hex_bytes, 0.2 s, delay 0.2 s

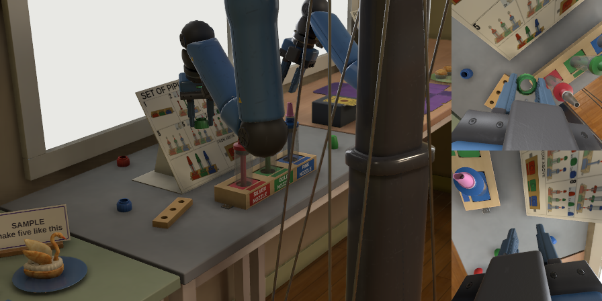R 155 477 1932, -35 93 8, -79 -34 51, 34. L -76 490 1659, -1 96 28, 100 -1 7, 34. Base. Camera 1554, -1 33 95, 100 3 0

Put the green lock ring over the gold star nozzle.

800800800800800800A3C99FA148316DD8B0B2BBD1800800800
